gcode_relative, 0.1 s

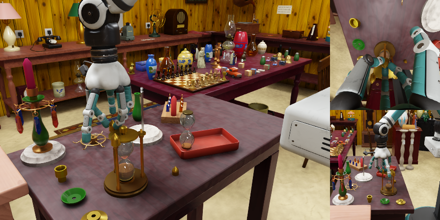R 524 331 158, -7 -1 -100, -75 -66 6, 13, tips 0 -14 146, 89 -29 145, 9 11 147, -8 12 146, -89 -29 145. Camera -24 628 433, 71 -60 -37, -65 -76 0

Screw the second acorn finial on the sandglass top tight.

G91 G1 X0.0 Y0.0 Z0.0 A0.0 B0.0 C0.0 S12.9
M100 (thumb) 0.0 -2.2 1.1
M100 (middle) 1.0 2.0 1.0
M100 (ring) -0.1 2.0 1.0
